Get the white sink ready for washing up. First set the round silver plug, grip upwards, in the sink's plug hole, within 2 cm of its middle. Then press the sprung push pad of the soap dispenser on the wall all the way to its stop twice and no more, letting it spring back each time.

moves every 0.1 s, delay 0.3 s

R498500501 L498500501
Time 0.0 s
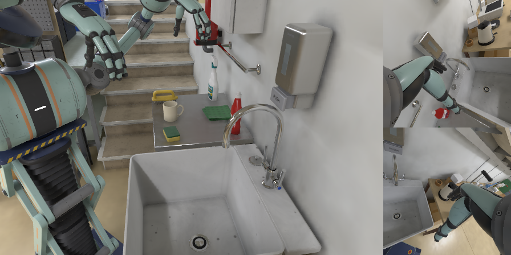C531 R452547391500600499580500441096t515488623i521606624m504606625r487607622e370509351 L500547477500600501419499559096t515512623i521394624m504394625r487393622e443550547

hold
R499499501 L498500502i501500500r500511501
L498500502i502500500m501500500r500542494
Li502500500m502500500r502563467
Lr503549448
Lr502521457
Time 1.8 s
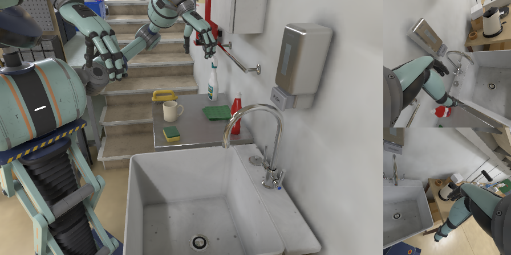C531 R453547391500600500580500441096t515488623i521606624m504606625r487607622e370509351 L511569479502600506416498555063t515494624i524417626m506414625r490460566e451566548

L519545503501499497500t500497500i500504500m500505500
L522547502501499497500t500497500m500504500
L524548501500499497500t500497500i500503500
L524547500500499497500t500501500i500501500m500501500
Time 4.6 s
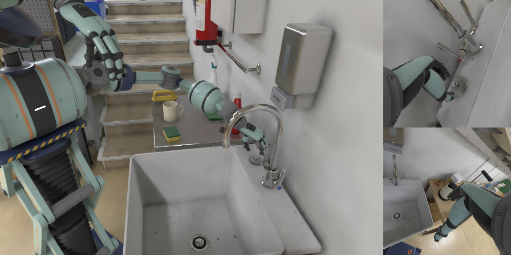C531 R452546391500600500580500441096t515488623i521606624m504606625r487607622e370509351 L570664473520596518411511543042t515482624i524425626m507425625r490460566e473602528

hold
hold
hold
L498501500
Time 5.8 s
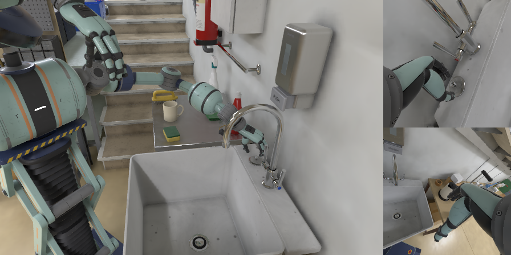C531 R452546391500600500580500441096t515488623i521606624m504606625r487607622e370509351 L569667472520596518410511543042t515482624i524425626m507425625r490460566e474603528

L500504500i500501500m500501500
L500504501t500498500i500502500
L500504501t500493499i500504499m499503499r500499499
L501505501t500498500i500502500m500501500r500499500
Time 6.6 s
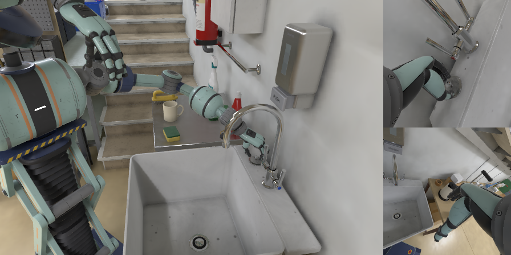C531 R452546391500600500580500441096t515488623i521606624m504606625r487607622e370509351 L571671471520596518411511543036t515478624i524428625m506427625r490459566e474606525

L502503502t500499500i500501500m500501500
L501504502
R499500501 L497499500
hold
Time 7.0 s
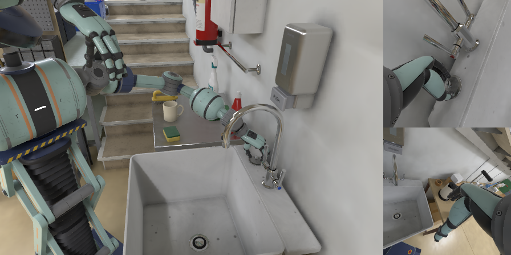C531 R452546391500600500580500441096t515488623i521606624m504606625r487607622e370509351 L572673471520596518410511543036t515479624i524428626m506428625r490459566e475607524

R500500501
hold
hold
L498499502
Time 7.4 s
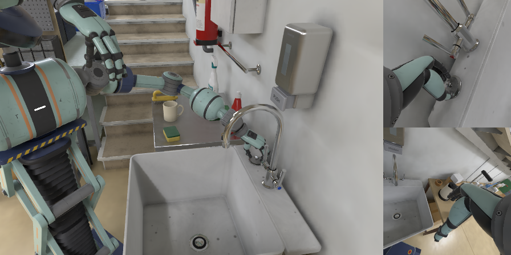C531 R452547391500600500580500441096t515488623i521606624m504606625r487607622e370509351 L572673471520596518410511543035t515478624i524429625m506428625r490459566e475607524

Lt500499500i500502500m500502500
L498497502t500496500i500504500m500505500
L498495501i500504500
Lt500496500i500504500m500505500
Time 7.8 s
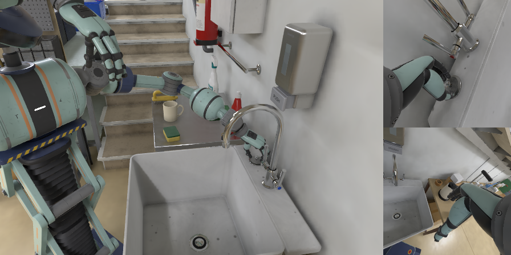C531 R452547391500600500580500441096t515488623i521606624m504606625r487607622e370509351 L572673471520596518411511543034t515478624i524429625m506428625r490459566e475607525

Lt500497500i500504500m500505500
Lt500497500i500504500m500505500
Lt500497500i500504500m500505500
Lt500496500i500504500m500505500
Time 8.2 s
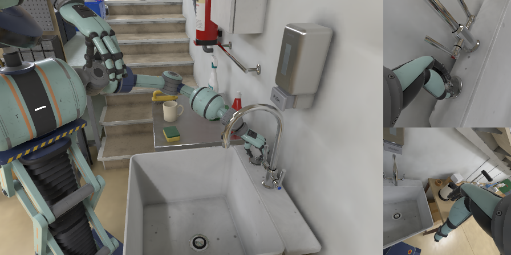C531 R452547391500600500580500441096t515488623i521606624m504606625r487607622e370509351 L572672471520596518411511543024t515473624i524434625m506435625r490459566e475607525

Lt500496500i500504500m500505500
Lt500501500i500505500m500500499
Li500505500m500500499
Lt500499500i500501500m500502499
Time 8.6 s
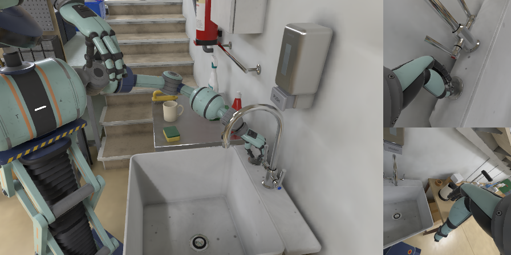C531 R452547391500600500580500441096t515488623i521606624m504606625r487607622e370509351 L572672471520596518411511543016t515470624i524439625m506439626r490459566e475607525

Lt501490498i499501499m500505499r500500499
L496498501t501487497i499502498m500506498r500500497
L489495501t501487496i499504498m499506497
L481490500500498499500i499505498m499507497r500500497
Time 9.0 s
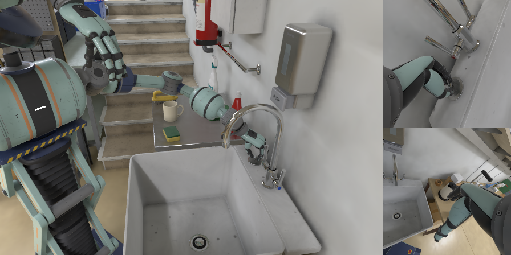C531 R452547391500600500580500441096t515488623i521606624m504606625r487607622e370509351 L572672471520596518411511543015t515471624i524442625m507440625r490459566e475607525

L470486498500496500500t500489497r500500497
L461484493500493500500t500489497
L455487487500489500500t500487496i499506498m500508497r500500497
L454494480500486500500t500485496i499507498m500509497
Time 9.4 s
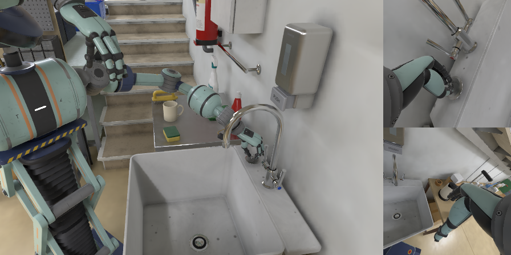C531 R452547391500600500580500441096t515488623i521606624m504606625r487607622e370509351 L565668470520596518409511541013t516469624i524441625m506440625r490459562e472603529

L456505473500484501500t500484495m500509496r500499497
L460515469500484501500r500499497
L465524468500486500500
L469531469500488500500r500499498
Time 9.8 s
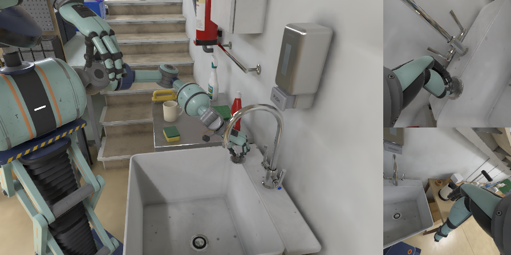C531 R452547391500600500580500441096t515488623i521606624m504606625r487607622e370509351 L546666463517596522403512523013t516469624i524442625m506440625r490459559e471604530

L472536471500491501500e506542460
L475539473500493500500e504539460
L478540475500494500500e500537461
L479543477500495500500e496537462
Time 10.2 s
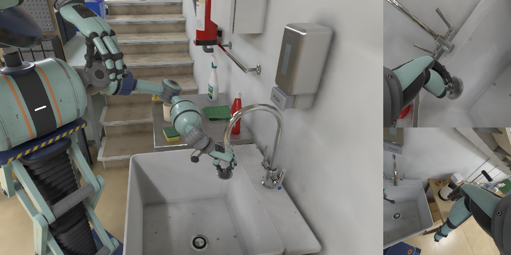C531 R452547391500600500580500441096t515488623i521606624m504606625r487607622e370509351 L533678449512596524401511506013t516469624i524442625m506441625r490458556e473619519

L480544478500496500500e494533463
L481545480500497500500
L482545481500498500500
L482546483500498500500
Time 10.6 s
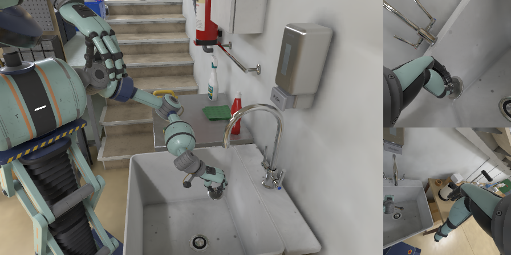C531 R452547391500600500580500441096t515488623i521606624m504606625r487607622e370509351 L524697439510596525401511498013t516469624i524442625m506441625r490458556e471633507

L483547484
L484547485500498499500
L484546487e488520463
L486543488499498500500
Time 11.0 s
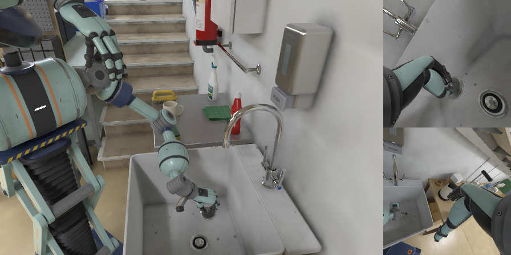C531 R452547391500600500580500441096t515488623i521606624m504606625r487607622e370509350 L517717431509596526401511495013t516469624i524442625m506441625r490458556e466644495

L488537490
L489530493500499500500
L492522496
L494515497
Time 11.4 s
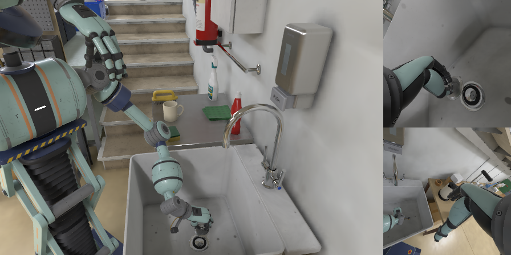C531 R452547391500600500580500441096t515488623i521606624m504606625r487607622e370509350 L512736426509596526401511492013t516469624i524442625m506441625r490458556e460652484

L496507499499499500500t499484495r500499500
hold
hold
hold
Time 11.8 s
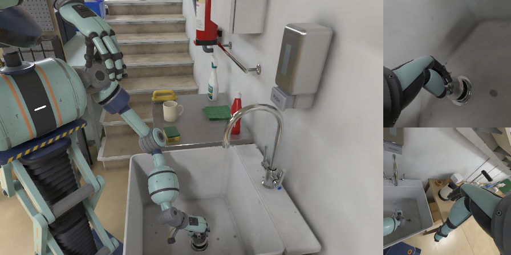C531 R452547391500600500580500441096t515488623i521606624m504606625r487607622e370509351 L509743424508596526401511491013t516469624i524442625m506441625r490457556e457655478

Lt499485495i499505498
Lt499489497i499503499m500507497
L500498500
hold
Lm499507497
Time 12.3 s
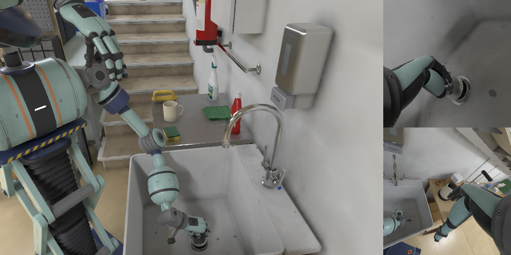C531 R452547391500600500580500441096t515488623i521606624m504606625r487607622e370509351 L509743424508596526401511491013t515469624i524442625m506440625r490457556e457654479

hold
hold
L499499501
L499501502
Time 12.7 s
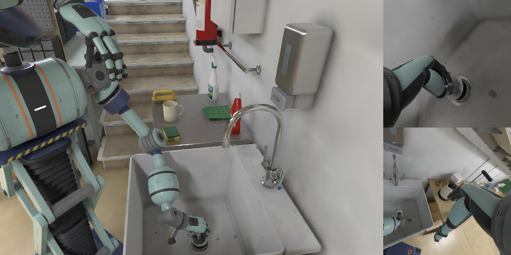C531 R452547391500600500580500441096t515488623i521606624m504606625r487607622e370509350 L510743424508596526401511491013t515469624i524442625m506440625r490457556e457654478

L499503503
L499504503
L500504503
L500504502
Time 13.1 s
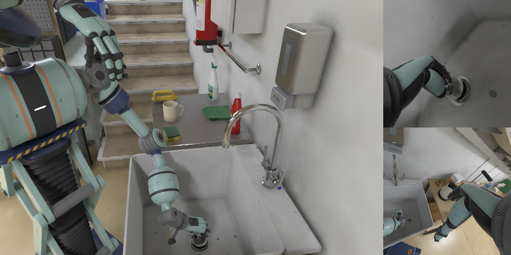C531 R452547391500600500580500441096t515488623i521606624m504606625r487607622e370509350 L510744424508596525401511491013t515469624i524442625m506440625r490457556e457655478

L499504501
L499504501
L499504501
L499504501
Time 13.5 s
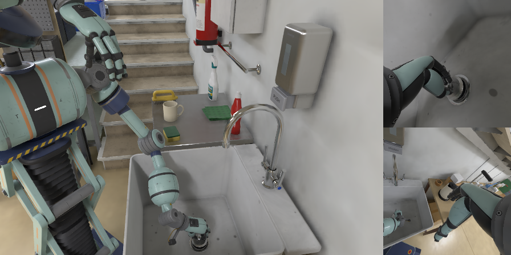C531 R452547391500600500580500441096t515488623i521606624m504606625r487607622e370509350 L510746425508596526401511491013t515469624i524442625m506440625r490457556e456655477

L499504501
L499504501
L499504501
L499498501t500487496i499504499m500508496
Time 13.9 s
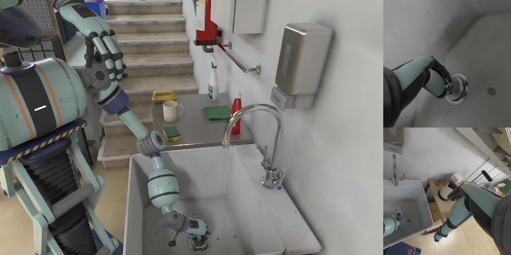C531 R452547391500600500580500441096t515488623i521606624m504606625r487607622e370509350 L510749425508596526401511491013t515469624i524442625m506440625r490457556e455656475

R499500501 Lt500486496m500509496
Li499505499
hold
hold
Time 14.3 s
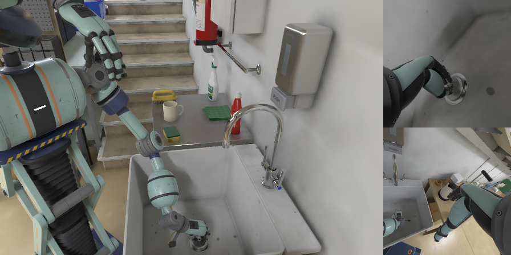C531 R452547391500600500580500441096t515488623i521606624m504606625r487607622e370509350 L510749425508596526401511491013t514469624i523442625m506440625r490457556e455656475

L498498501
Lt501490497i500503499m500507497
Lt500497499i500501499m500502499
Lt500501500i500499500m500499500
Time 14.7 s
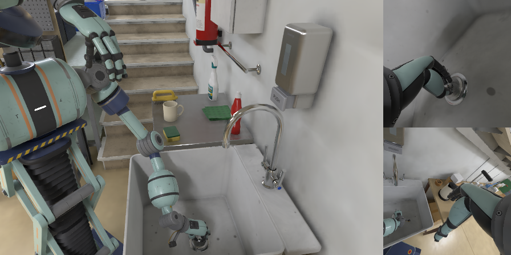C531 R452547391500600500580500441096t515488623i521606624m504606625r487607622e370509350 L510749425508596525401511491013t514469624i523442625m506440625r490457556e455656475

hold
Li500499500m500499500
Lt500501500i500499500
Lt500503500i499497500m500498500
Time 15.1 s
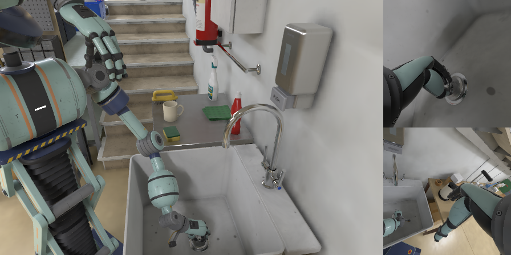C531 R452547391500600500580500441096t515488623i521606624m504606625r487607622e370509350 L510749425508596526401511491016t514471624i524441625m506438626r490457556e455656475

Lm500498500
Lt500501500
Lt500499500i500497500m500498500r500502504
L499497501i501496500m500498500r500503506
L501489502t501503500i501494500m500495500r500503507
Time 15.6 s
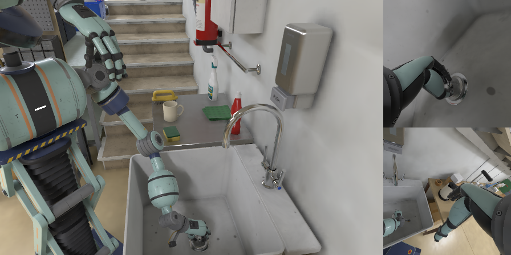C531 R452547391500600500580500441096t515488623i521606624m504606625r487607622e370509350 L510749425508596526401511491021t514473624i523438625m506436626r490457556e455656475

L503480503500500499500t501501500i500498500m500499500r500501506
L507468504500501499500t501504500i500496500m500496500
L509459506499501498500t500501500i500499500m500499500
L511451509498502496500t500504500i500496500m500495500r500500501
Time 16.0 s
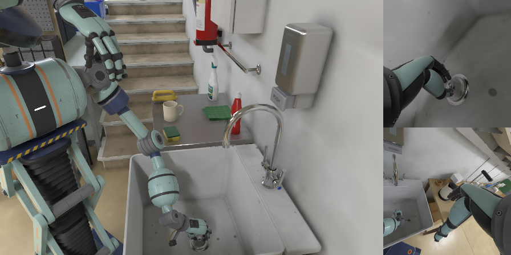C531 R452547391500600500580500441096t515488623i521606624m504606625r487607622e370509350 L511745425509596525401512491027t515474624i524433625m507432626r490460564e456655478

L511448510498503495500t500501500i500499500m500499500e517482524
L512446511497503494500t500504500i500496500m500496500e517480524
L512445512496504492500t500501500i500499500m500499500e515480524
L511447513496505491500t500504500i500496500m500496500e511480525
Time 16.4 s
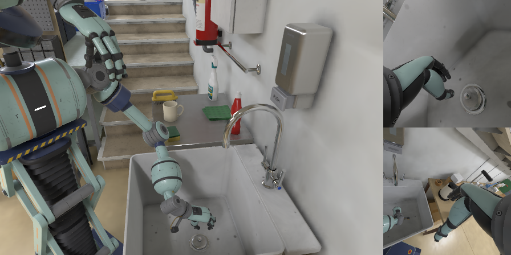C531 R452547391500600500580500441096t515488623i521606624m504606625r487607622e370509350 L515726428514596523402516494033t515477624i524430625m507429626r490460566e462649491

L511447514496505490500t500501500i500499500m500499500e510479525
L511447515495506489500t500504500i500496500m500496500e509478524
L510448515495506488500t500501500i500499500m500499500e507478524
L510447514495506486500t500504500i500496500m500496500e506477523
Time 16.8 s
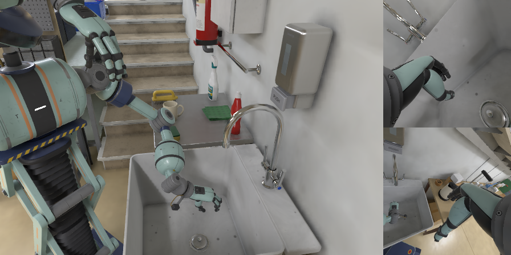C531 R452547391500600500580500441096t515488623i521606624m504606625r487607622e370509350 L521703433528595516404528499039t515480624i524426625m507426626r490460566e467639505

L510448514495507486500t500501500i500499500m500499500e505475522
L510448515495507485500t500505500i500496500m500496500e503474522
L511448514494507485500t500502500i500499500m500499500e502474520
L511448514494507484500t500504500i500496500m500496500e501475518
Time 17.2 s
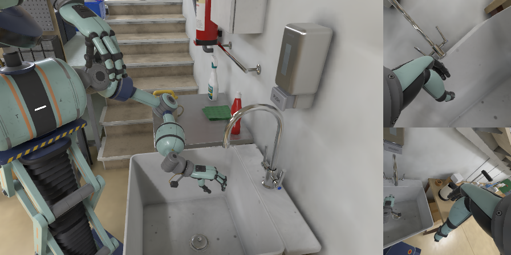C531 R452547391500600500580500441096t515488623i521606624m504606625r487607622e370509350 L527681438546588505411546505045t515483624i524423625m507423626r490460566e469627518

L511449513495507484500t500506500i500494500m500494499e501475516
L511449513495507483500t500509500i500491500m500491499
L511448512495507483500t500511500i500490500m500490500
L511449511495506483500t500511500i500490500m500490500
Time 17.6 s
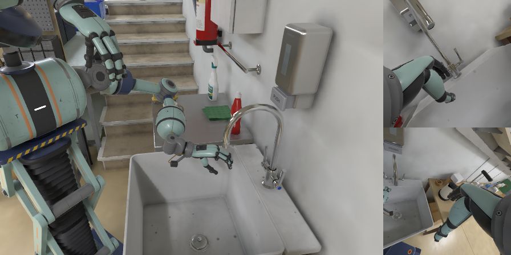C531 R452547391500600500580500441096t515488623i521606624m504606625r487607622e370509350 L533658443565576493425565509054t515487624i524419626m507418626r490460566e468614529

L512448509495506483500
L513448508495506483500
L513448507495505482500
L514449505496504482500
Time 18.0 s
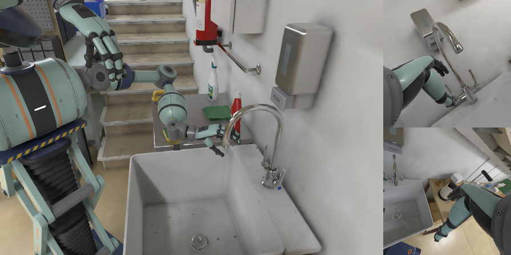C531 R452547391500600500580500441096t515488623i521606624m504606625r487607622e370509350 L539636446580556481444582510079t514500624i524406626m507406625r490460566e467601536

L515450502496504483500
L517451498496503483500
L518454495496503484500
L517462490496502487500
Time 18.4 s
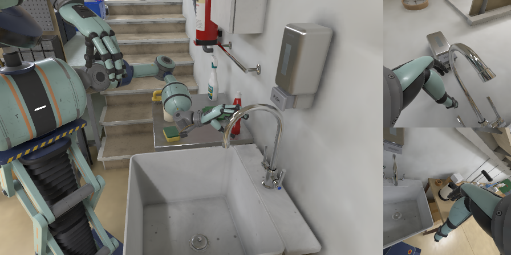C531 R452547391500600500580500441096t515488623i521606624m504606625r487607622e370509350 L545613447590533472467594508081t514501624i524406626m507405625r490460566e466593539

L515471486497502491500e515527478
L512482485
L508490487500501498500
L504496493
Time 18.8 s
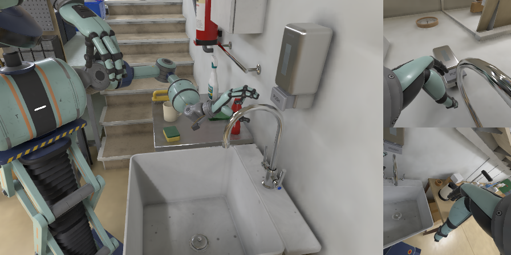C531 R452547391500600500580500441096t515488623i521606624m504606625r487607622e370509350 L554597443593515468486599504081t514501624i524406626m507405625r490460566e469598535

L500498499
L498499501499500499500
hold
L499500502500500500500
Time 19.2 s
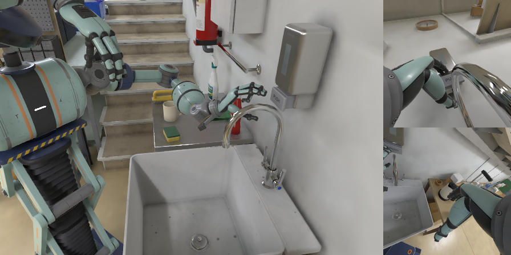C531 R452547391500600500580500441096t515488623i521606624m504606625r487607622e370509350 L556594439593513467487599504081t514501624i524406626m507405625r490460566e471601532

hold
L500500502
L501501503
L502502503
